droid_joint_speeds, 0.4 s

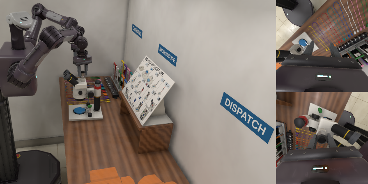R joints 146 16 -115 103 -71 48 61, 423 -39 309, 2 -1 -100, -93 -38 -2, 35. L joints 162 33 -137 111 -74 52 109, 417 202 326, -1 0 -100, 67 74 0, 54. Torso joints 655. Base. Camera 256 -1502 942, 33 83 -45, 94 -31 11

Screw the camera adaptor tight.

[0.02, -0.02, -0.02, -0.01, 0.00, 0.02, 2.02, 0.82, 0.01, 0.00, 0.00, 0.00, -0.01, 0.01, -0.01, 0.51, -0.003, 0.000, 0.000, 0.000]
